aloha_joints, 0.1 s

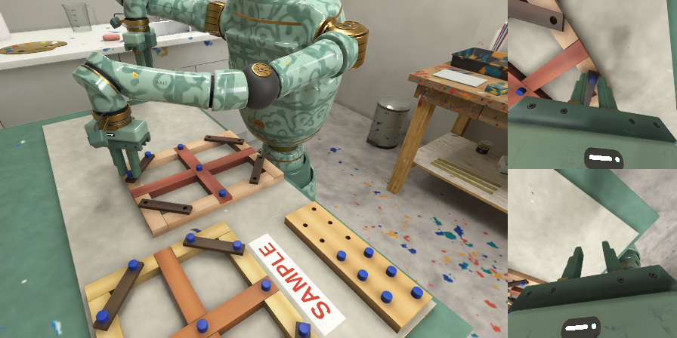R joints 120 68 -90 131 -116 121 79, 386 -278 140, 0 -1 -100, -84 -55 0, 36. L joints 95 1 -68 44 112 -123 -64, 646 56 55, 0 -1 -100, 55 -83 1, 21. Torso joints 240. Base. Camera 839 612 454, -59 -54 -60, -68 73 1
[1.656, 0.017, -1.192, 0.764, 1.950, -2.139, -1.123, 0.19, 2.093, 1.183, -1.574, 2.278, -2.033, 2.118, 1.378, 0.33, 0.240, 0.000, 0.000, 0.000]

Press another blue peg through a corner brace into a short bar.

[1.665, 0.016, -1.190, 0.764, 1.960, -2.151, -1.116, 0.26, 2.092, 1.184, -1.574, 2.279, -2.033, 2.118, 1.378, 0.33, 0.240, 0.000, 0.000, 0.000]
